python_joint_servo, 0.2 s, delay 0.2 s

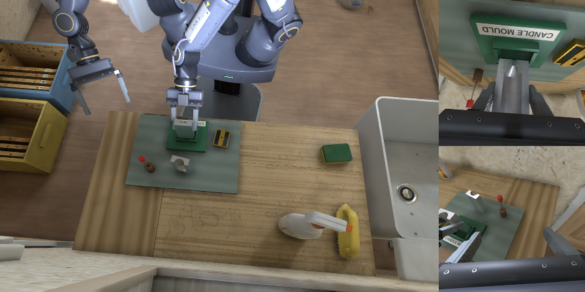R joints -9 10 -27 115 52 32 81, 496 -239 985, 60 44 -67, 59 -81 0, 110. L joints -51 47 -7 115 -91 45 132, 461 -23 886, 71 12 -69, -17 99 0, 56. Torso joints 465. Base. Camera 791 171 1647, -36 -8 -93, -25 97 1
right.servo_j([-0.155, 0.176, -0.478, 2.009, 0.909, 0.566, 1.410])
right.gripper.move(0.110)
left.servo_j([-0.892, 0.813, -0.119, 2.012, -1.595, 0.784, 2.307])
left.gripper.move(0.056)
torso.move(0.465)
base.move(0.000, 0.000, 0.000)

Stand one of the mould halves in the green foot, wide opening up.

left.servo_j([-0.889, 0.854, -0.125, 2.014, -1.640, 0.778, 2.368])
left.gripper.move(0.041)
